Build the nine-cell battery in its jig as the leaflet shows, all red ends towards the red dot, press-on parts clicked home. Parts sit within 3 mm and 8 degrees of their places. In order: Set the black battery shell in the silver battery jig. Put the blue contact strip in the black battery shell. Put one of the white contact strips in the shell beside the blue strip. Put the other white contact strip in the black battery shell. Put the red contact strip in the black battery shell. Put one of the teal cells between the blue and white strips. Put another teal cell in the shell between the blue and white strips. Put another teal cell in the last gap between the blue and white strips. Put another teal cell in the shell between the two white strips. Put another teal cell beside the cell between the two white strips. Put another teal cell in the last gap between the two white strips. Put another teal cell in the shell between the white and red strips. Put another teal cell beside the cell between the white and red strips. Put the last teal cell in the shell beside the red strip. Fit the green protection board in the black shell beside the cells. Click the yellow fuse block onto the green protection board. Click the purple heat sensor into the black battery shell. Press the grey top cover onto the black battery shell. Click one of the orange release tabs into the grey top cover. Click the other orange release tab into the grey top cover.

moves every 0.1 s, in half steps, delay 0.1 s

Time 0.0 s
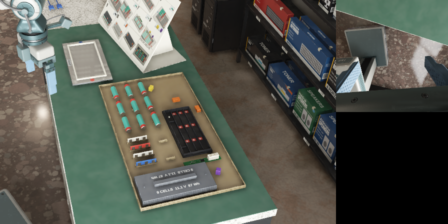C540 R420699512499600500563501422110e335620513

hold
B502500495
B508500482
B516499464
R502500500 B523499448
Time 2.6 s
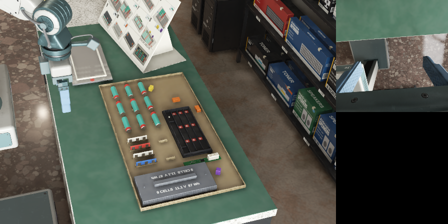C540 R442697498499600500530501405104e361620519

R590490564
R590490564
R590490564
R585490561
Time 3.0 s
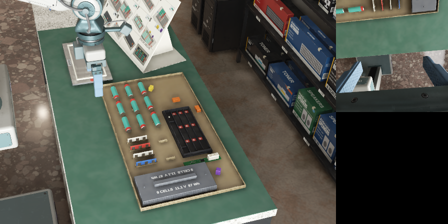C540 R459695510499600500529500404104e372624512

R569492550500502498500
R548494536
R524496520
hold
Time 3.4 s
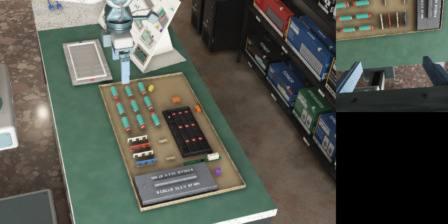C540 R474694521500600499529500404104e387629509

hold
hold
R511514502502490500500
R525532503502478500500
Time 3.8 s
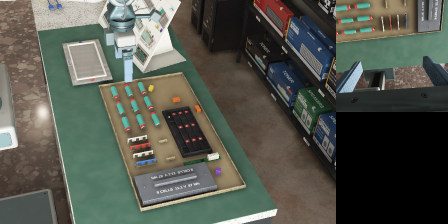C540 R475693521500600500529500404104e388630509

R544554504500462500500
R556570508500452500500e566548473
R563580510500446500500
R563582510500446500500
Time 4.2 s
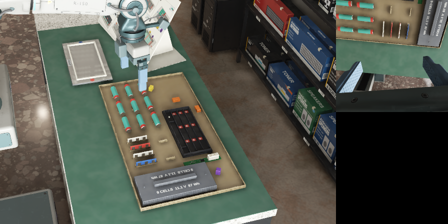C540 R483704522500600501552501414104e397637504

R563580508500444500500
R563580508500444498500
R563582510500444498500
R563582508498446498500
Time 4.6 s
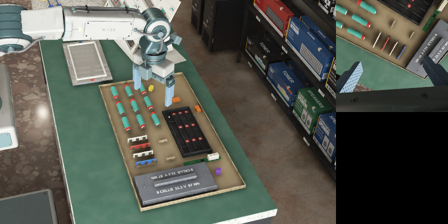C540 R496721525499600501582501442104e413652499

R565582508498446498500
R565580510500444498500
R563580508500444500500
R563580508500446500500
